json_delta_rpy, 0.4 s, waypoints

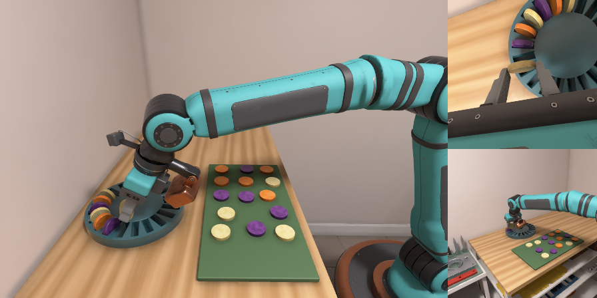R 932 78 96, 45 -6 -89, -13 -99 0, 42. Base. Camera 757 516 455, -5 -89 -45, -100 5 1

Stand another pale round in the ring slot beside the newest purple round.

{"arm": {"position": {"x": 19.3, "y": -4.9, "z": -10.9}, "rotation": {"roll": -0.4, "pitch": -5.0, "yaw": 2.0}, "grip": 0.35}}
